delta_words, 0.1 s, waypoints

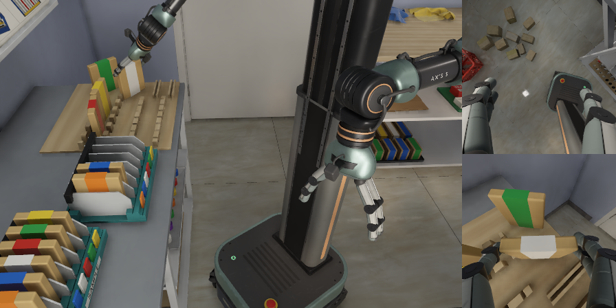R -384 617 1239, -55 74 38, 56 0 83, 108, tips 0 -64 146, 12 62 147, -12 61 147. L 201 519 445, -4 97 -22, -73 12 68, 126, tips 0 75 145, 12 -74 147, -12 -74 147. Base. Camera 741, 0 65 76, 100 0 0

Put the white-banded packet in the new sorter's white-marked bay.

R up 47 near 8 cw 7 close 15t500510502i500492501m500490501 L near 1 B500500500
